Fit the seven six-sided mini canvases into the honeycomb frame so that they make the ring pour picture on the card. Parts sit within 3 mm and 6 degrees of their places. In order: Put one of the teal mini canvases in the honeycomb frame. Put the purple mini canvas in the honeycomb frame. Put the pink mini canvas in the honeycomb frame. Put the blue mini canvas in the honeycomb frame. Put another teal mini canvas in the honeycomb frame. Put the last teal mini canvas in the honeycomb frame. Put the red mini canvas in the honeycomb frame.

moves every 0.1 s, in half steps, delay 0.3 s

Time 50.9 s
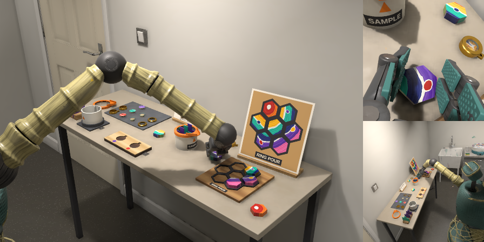C525 R535715633492568573599500511049e438614607

R498476500
R498464498500506500500
R498462492500516500500
R498466488500526500500e468464508
R500474484500534500500e462466514
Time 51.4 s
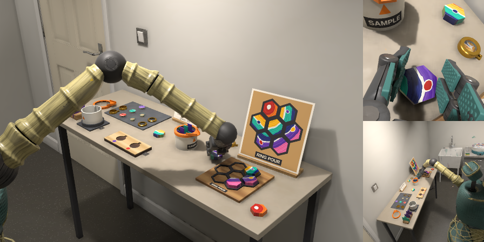C525 R536714633492568573599500511049e437613606

R500480482500538498500e462466516
R500486482500538498500e462468516
R500486482500538500500e464472518
R500490480498538500500
R500490482498536500500
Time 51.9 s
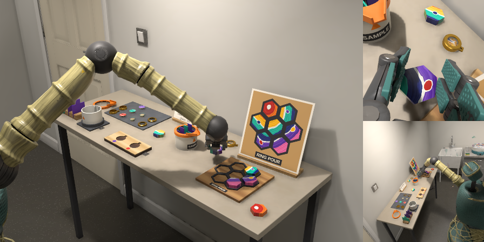C525 R536706630510568573599500486049e429604608

R500490482500536500500
R500492480500538500500e462486528
R500494480498538500500e462492534
R500492482498538500500e462492534
R500492482500538500500e462494532
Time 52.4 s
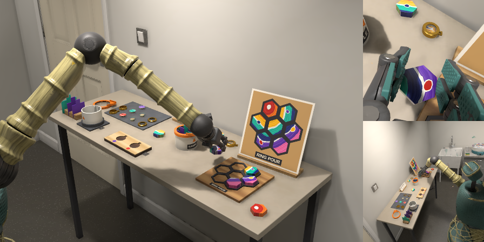C525 R536703625534568565588500453049e419597612

R500494480500538498500e464498532
R500494482498538498500e464500534
R500494482498538500500e466502536
R500494480500538500500e468504534
R500496480500538500500e470506532
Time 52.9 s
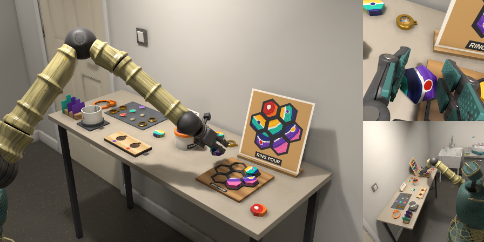C525 R537702619555568549566500425049e410595621

R500496480498538500500e470506530
R500496482498538500500e472506528
R500496480500538498500
R500496480500538498500
R500496480500536500500
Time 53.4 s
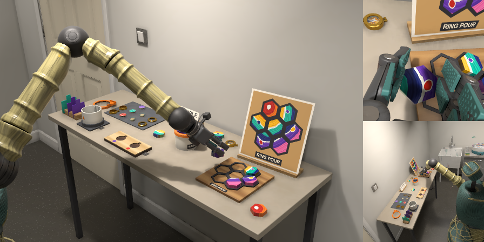C525 R537701614568568527536500407049e401596629

R500496482498534500500e496480482
R500498484498528500500e504474468
R500500488500522500500e516460440
R500500488500520500500
R500496486500526500500
